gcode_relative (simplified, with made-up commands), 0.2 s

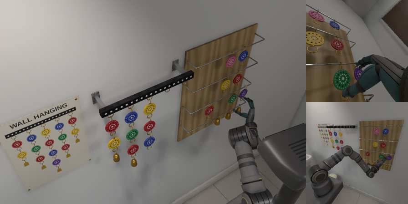R 523 -382 1027, 100 0 -1, 1 -77 64, 72, tips 13 -3 105, 18 82 105, 3 81 105. Base. Camera -203 653 2167, 60 -40 -69, -55 -84 1

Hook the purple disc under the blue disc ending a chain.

G91 G1 X10.5 Y-33.1 Z-1.0 A-0.1 B0.0 C0.2 S71.6
